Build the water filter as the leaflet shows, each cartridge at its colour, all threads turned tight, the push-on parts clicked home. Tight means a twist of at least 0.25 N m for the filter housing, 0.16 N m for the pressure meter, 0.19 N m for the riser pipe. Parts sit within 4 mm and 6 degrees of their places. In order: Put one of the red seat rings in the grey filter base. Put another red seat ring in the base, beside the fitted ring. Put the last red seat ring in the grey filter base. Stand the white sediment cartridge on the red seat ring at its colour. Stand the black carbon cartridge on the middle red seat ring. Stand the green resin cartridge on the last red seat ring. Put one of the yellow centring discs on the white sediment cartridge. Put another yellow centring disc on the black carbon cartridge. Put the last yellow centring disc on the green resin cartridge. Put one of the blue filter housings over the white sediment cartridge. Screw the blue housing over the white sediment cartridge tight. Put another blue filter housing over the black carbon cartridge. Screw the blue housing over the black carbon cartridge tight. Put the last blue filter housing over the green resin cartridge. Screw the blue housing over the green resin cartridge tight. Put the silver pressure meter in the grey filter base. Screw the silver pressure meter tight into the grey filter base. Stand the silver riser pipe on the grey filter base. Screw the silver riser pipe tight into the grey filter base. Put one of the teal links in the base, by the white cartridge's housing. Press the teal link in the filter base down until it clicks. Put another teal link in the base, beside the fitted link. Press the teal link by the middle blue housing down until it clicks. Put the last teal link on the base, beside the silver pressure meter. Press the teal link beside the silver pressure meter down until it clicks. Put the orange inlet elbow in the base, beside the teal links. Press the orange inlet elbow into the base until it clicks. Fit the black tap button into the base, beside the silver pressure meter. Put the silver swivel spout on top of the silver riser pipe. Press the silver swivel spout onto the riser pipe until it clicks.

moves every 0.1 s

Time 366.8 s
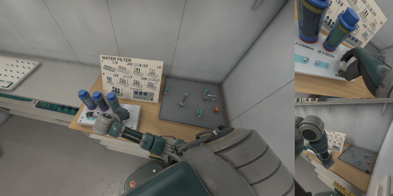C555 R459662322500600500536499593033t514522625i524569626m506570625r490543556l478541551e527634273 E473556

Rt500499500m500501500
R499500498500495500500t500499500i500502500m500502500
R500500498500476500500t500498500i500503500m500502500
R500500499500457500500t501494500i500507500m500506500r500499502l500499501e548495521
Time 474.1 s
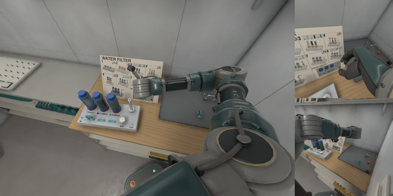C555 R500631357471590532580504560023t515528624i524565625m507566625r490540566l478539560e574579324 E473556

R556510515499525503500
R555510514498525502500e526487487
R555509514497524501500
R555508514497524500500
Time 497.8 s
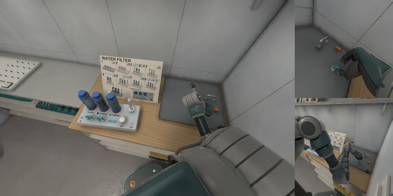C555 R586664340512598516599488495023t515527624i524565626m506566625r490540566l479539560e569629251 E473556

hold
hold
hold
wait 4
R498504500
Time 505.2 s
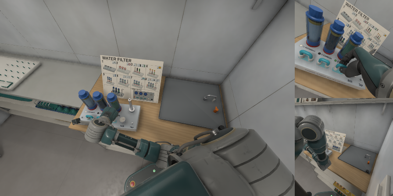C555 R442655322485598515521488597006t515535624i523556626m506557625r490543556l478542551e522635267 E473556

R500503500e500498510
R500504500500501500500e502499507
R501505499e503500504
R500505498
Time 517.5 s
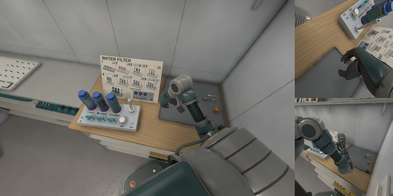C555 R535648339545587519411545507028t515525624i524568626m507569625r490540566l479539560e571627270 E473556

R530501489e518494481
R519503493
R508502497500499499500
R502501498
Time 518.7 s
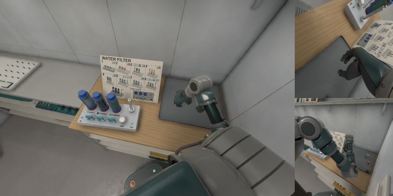C555 R556650343545587520411544510028t515525624i524568626m507569625r490540566l479539560e580622263 E473556

R551512520501507502500e509494501
R552512520499508501500e509493508
R552512517496509501500
R552513511494509500500
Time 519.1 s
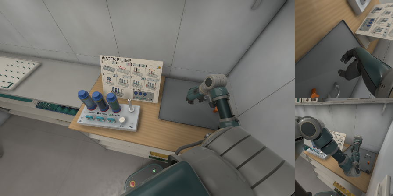C555 R577655351544589512411542519028t515525624i524568626m507569625r490540566l479539560e584620265 E473556

R554513503492507500500
R555513496491505499500
R555513493491504500500
R554513493491503500500
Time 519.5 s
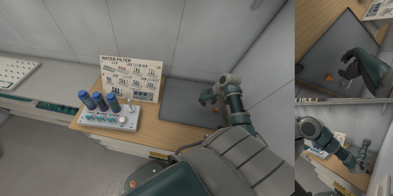C555 R599661349545589498412544520028t515525624i524568626m507569625r490540566l479539560e589614269 E473556

R550512494492502500500
R543511495495501500500
R529509495497500500500
R515507496499500500500
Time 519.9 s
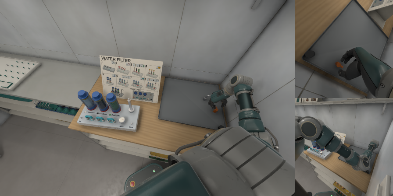C555 R614666347544589491412545517028t515525624i524568626m507569625r490540566l479539560e593608274 E473556

R504504498
hold
hold
R499499499
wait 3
R500500499
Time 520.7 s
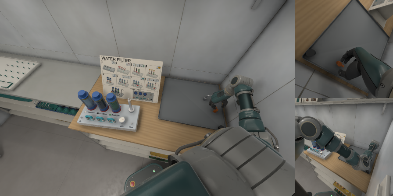C555 R615667348544589491413545517028t515525624i524568626m507569625r490540566l479539560e594608274 E473556

R500502498
R500504498
R500505497
R500505497
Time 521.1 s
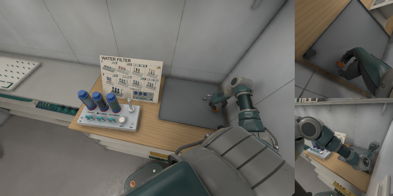C555 R615668347544589491413545518028t515525624i524568626m507569625r490540566l479539560e593609274 E473556

R500505497
R500505498
R500505499
R499505499
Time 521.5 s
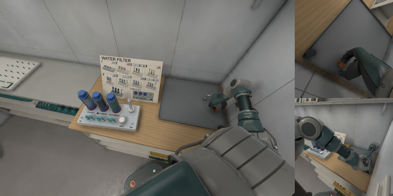C555 R616671347544589491413545518028t515525624i524568626m507569625r490540566l479539560e593609274 E473556

R499505499
R499504499
R499504499
R499504499
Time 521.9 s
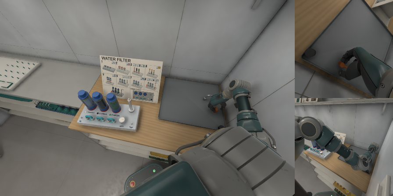C555 R616673347544589491413545517028t515525624i524568626m507569625r490540566l479539560e593609274 E473556

R500504499
R500504499
R499504499
R499505499
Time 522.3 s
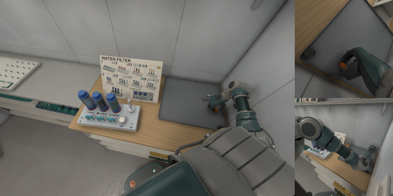C555 R616675347544589491413545518028t515525624i524568626m507569625r490540566l479539560e592610274 E473556

R499505499
R500505498
R499504499
R499504499
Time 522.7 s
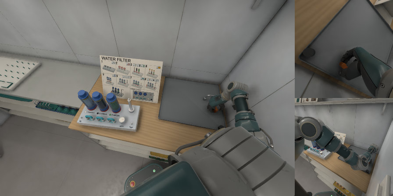C555 R616677347544589491413545518028t515525624i524568626m507569625r490540566l479539560e592610275 E473556

R499503499
hold
Ri500501500
hold
Ri500502500
Rt500501500i501500500m500499500
Rt500505500i500496500m500496500
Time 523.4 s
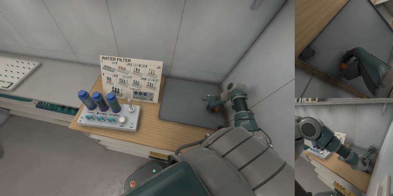C555 R616678347544589491412545518028t515525624i524568625m507568625r490540566l479539560e591610275 E473556

hold
Rt500504500i500496500m500496500
Rt500504500i500496500m500501500
Rt500504500i500496500m500501500
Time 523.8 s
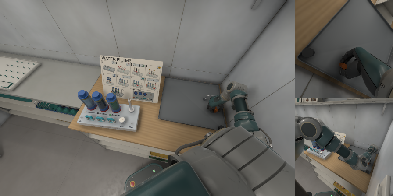C555 R616678347544589491412545518020t515530624i524563625m507566625r490540566l479539560e591610275 E473556

Rt500499500i500496500
Rt500503499i500499499m500497499l500500499
Rt501504498r500501498l500500498
R500496499t501505499i499499499m500496499r500500497l501500497
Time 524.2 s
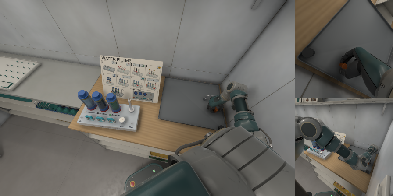C555 R616678347544589491412545518018t515532624i524562625m507566625r490540565l478539559e591610275 E473556

R499491499t500504499i499497499
R499487499m500495499r500500497l501501497
R499486499r500500497e500499500
R500490499l500501498
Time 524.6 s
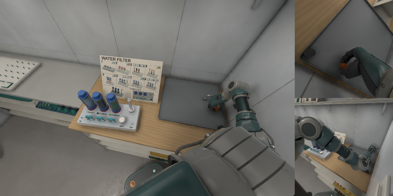C555 R616674347544589491413545518016t515532624i523561625m507565625r490540561l479540555e592610274 E473556

Rt500504499i500498500m499497499r500501498l500501498
hold
hold
R498495498t500506499m500496499r499501499
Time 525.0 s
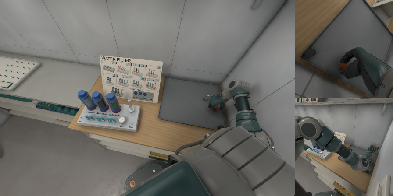C555 R616673347544589491413545518015t515532624i524561625m506565625r491541559l479541554e592610274 E473556

R496490497t500512496i499495498m500493497
R487489494t501517494i499492497m500491496r499501498l500501499
R475491490m500490496r500501498l500501498
R461493484m500489496r500501498
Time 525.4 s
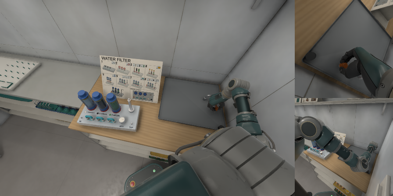C555 R611670345544589491413545518012t515535623i524559624m506565625r490542558l478542553e592611270 E473556

R451492480r500501498
R445492477t501517494i498491497m499488494l500500499
R445491477500500500500t502519493i498490497m499486494
R445492478t502522491i498489496m499485493e484515480
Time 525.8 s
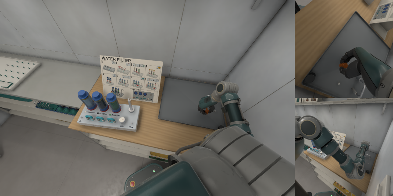C555 R591666336545589491413546518011t515535623i524559624m506564625r490543556l478542551e588617260 E473556

R445492478e482514483
R444492479500500502500t502523491e482513485
R444491480501500504500t501515495i498494498m500488495e483512486
R444491480501499506500i498494498e482512487
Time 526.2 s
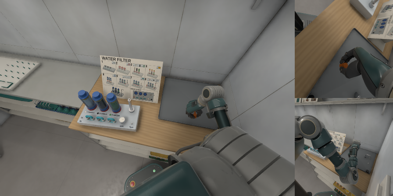C555 R572663329544590492412544518010t515536623i524558624m506564625r490543556l478542551e581623253 E473556

R445491481501499507500t502518494i498492498m500486494e483510489
R444491483501498508500t502521492i498490496m500485493e493503492
R444492485501498509500t502519493i498491497m500486494e494503494
R444492485501498510500t502521492i498491496m499485493
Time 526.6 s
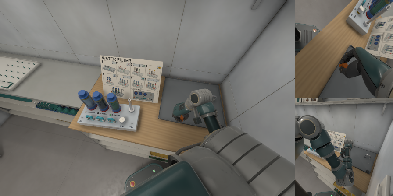C555 R549660322535593494408536516010t514536623i524558624m506564625r490543556l478542551e577625249 E473556

R443492487502498510500t503522491i498491496m499484492
R442491488502498510500t502515495i498494498m499487495
R442491490501498510500t502514495i499495498m500488494e474513500
R443491491501498509500e471513502
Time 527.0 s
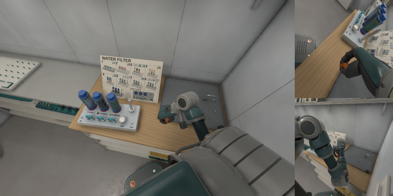C555 R523656316521598497403521514011t514536623i523558625m506564625r490543556l478542551e568630248 E473556

R443491493501498509500i499494498e470512504
R442491494501498508500e479508509
R441491495501499507500e485506515
R442491497501499505500t502516494i498493497m499487494e488504523
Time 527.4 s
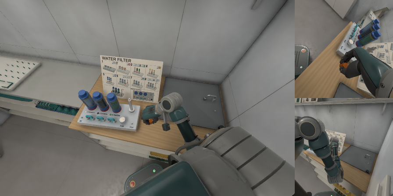C555 R503653314511599499401511512011t515536623i524558625m506564625r490543556l478542551e558633252 E473556

R441491498t502518493i498492497m499486493e483505527
R441491500500500502500t502521492i498491497m499484493e479503533
R440491501t503522491i498490496m500484492e476502536
R441491502m500483492e475499540
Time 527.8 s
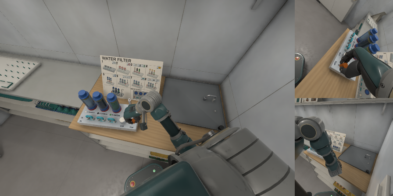C555 R479649314508600499401508511010t515536623i524558625m505564625r490543556l478542551e550635265 E473556

R441491503i498490496e473496542
R442491505e470494541
R442491506e469489543
R441491507e470484547
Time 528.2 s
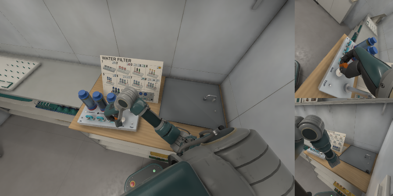C555 R453645315508600499401508511010t515536623i524557624m506564625r490543556l478542551e537632282 E473556

R441491509e470478550
R442492511e468474548
R442491511e466470545
R442492512e463467539
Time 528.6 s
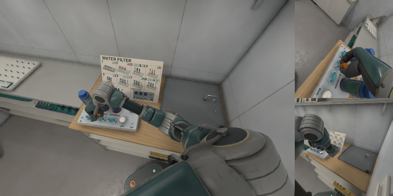C555 R430642319508600499401508511010t515536623i524557624m506564625r490543556l478542551e524622301 E473556

R442493513e457470526
R443498513501501501500
R443502512
R446511510e456473505
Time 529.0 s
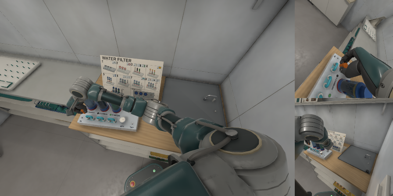C555 R407641324508600499401508512010t515536623i524557624m506564625r490543556l478542551e505611307 E473556

R453520509e464468509
R469532508500500501500e476475508
R484538505e486486503
R495536501e494494501
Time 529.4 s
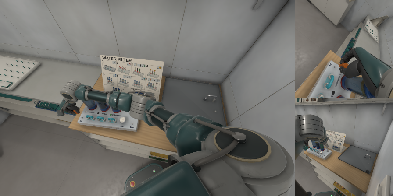C555 R393652327509600499401509511010t515536623i524557624m506564625r490543556l478542551e494601309 E473556

R499527500e497497500
R500515499e499498500
R501506499t501515495i499494498m499485493
Rt501514495i499495498
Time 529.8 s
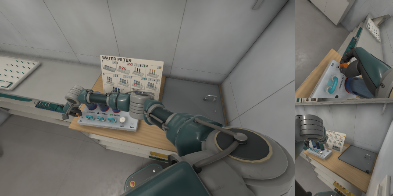C555 R392660327508600499401508512010t515536623i524557624m506564625r490543556l478542551e493600310 E473556

Rm500486493
hold
hold
hold
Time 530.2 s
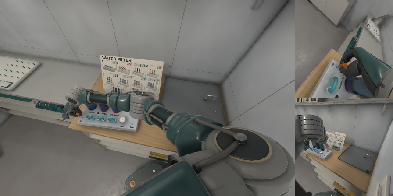C555 R393660327508600499401508512010t514535623i524557624m506564625r490543556l478542551e494600310 E473556

hold
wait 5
R501500498501500499500
R502500497502500497500
R501500495502500496500e494492502
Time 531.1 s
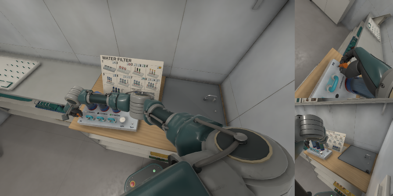C555 R393660327509600500401509512010t514535623i524557624m506564625r490543556l478542551e493600310 E473556

R501500495502500495500e493489503
R501500495503500495500e492489503
R501500495503501495500e492491501
R501501495502501496500e492492501
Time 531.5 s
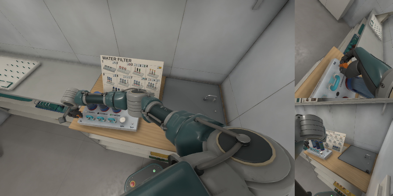C555 R394661325516599504402515513010t514535623i524557624m506564625r490543556l478542551e491596311 E473556

R501503497e494494501
R501504498500500499500e496496500
R501505499e497497500
R500505499e497497499
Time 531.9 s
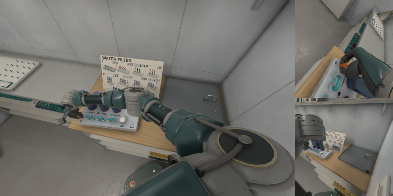C555 R394663325518598504402518513010t514535623i524557624m506564625r490543556l478542551e490594311 E473556

R500505500e497496500
R500504499e497496500
R501505499e497497500
R501506498t502516495m499485493e497498500
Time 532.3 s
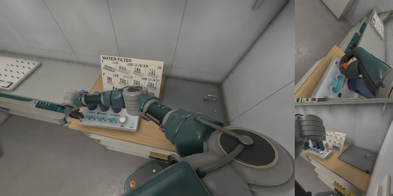C555 R394664325518598504402518513011t514535623i524557624m506564625r490543556l478542551e489593312 E473556

R501505498m499484492e497497500
R501503498e497497500
Rt502518493i498494498m499483491
Rt503521492i498493498m499482491
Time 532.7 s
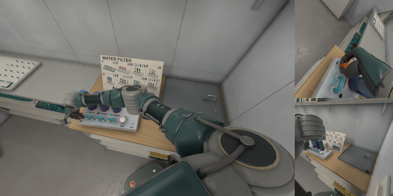C555 R394665325518598504402518513010t514535623i524557624m505564625r490543556l478542551e488592312 E473556

R501501499t503523491i498492497
Rm500481490
hold
Rt502516494i499494498m500486493
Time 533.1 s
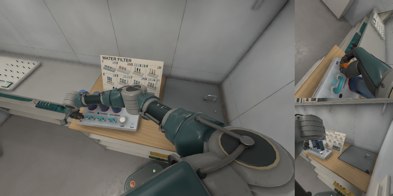C555 R394666325518598504402518513009t514536623i523557624m505564625r490543556l478542551e488592312 E473556

Rt501506498i500498499m500495498
Rt500499500i500501500m500501500
R501501499t500499500i500502500m500502500
R501500499t500498500i500502500m500502500
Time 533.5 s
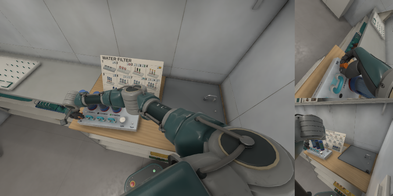C555 R394666325518598504402518513013t514534623i524558624m504566625r490543556l478542551e488592312 E473556

R501494499500500502500t500498500i500503500m500502500
R502488500499500504500t500497500i500504500m500503500
R502484501499500509500t500497500
R502484502498500512500t500496500i500504501m501500500r500500503l500500503
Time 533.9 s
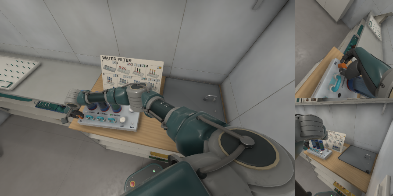C555 R394661325510599503401510513020t514531623i524562624m504569625r490543556l478542551e493592315 E473556

R503488501498499512500t501496501i500504501m502498500r500499504l500499504
R502491501498499509500r500498507l501498506
R501496499499500505500l501499503
R500498499i500501500r500500503
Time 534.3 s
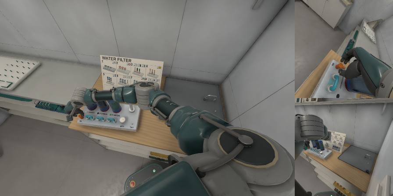C556 R394659326500600501401500512024t515527624i524566625m506567625r490541563l478540557e500594318 E473556

Rr500500502l500500502
Rr500500502
hold
Rr500500501
Rr500499501l501499501
Rt500505500i500496500m500496500
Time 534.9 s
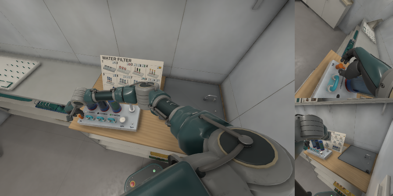C555 R394658326500600500401500512024t515527624i524566625m506567625r490540566l479539559e500594318 E473556

R500500498
Rt500505500i500496500m500496500
Rt500505500i500496500m500496500
Rt500504500i500496500m500496500
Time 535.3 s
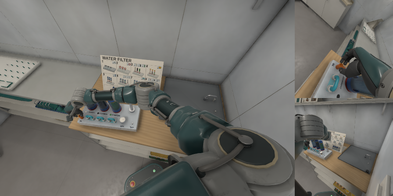C555 R394659326500600500401500512014t515533625i524562625m506562625r490540566l479539559e500594318 E473556

Rt500504500i500496500m500496500
Rt500505500i500496500m500495500
Rt500505500i500496500m500496500
Rt500505500i500495500m500495500
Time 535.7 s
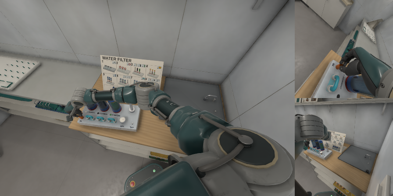C555 R394659326500600500401500512002t515539625i524556625m506556625r490540566l479539559e500594318 E473556

Rt500505500i500495500m500495500
R501501499i500495500m500495500
R501503499t500506498i499498499m500498499
R500505499t501514495i498494498m500495497r500501498l500501498
